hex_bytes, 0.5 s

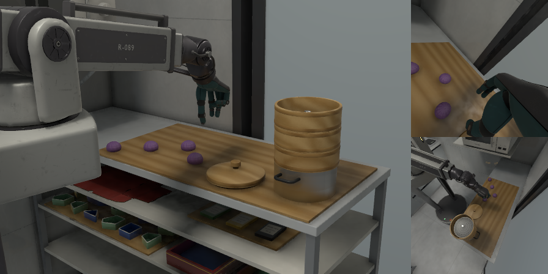R 1 365 1325, -2 100 1, 45 0 89, 58, tips 15 11 122, 24 84 123, 6 84 122, -9 31 78, -18 33 70. Base. Camera 523, -1 31 95, 100 2 0

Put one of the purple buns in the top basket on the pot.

A097E6BAF80380B7DA5F7800800800800800800800800800800800800800800800800800800
